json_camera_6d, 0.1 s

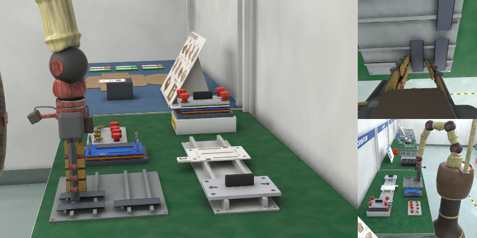R -232 154 1339, 1 98 22, 12 22 -97, 50. Base. Camera 1277, -2 -97 -22
{"arm": {"position": [-0.232, 0.154, 1.339], "rotation": [0.993, -0.038, 0.110, 0.116, 0.218, -0.969], "gripper": 0.050}, "base": [0.000, 0.000, 0.000]}

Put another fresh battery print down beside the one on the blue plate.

{"arm": {"position": [-0.232, 0.155, 1.340], "rotation": [0.993, -0.038, 0.110, 0.116, 0.221, -0.968], "gripper": 0.030}, "base": [0.000, 0.000, 0.000]}
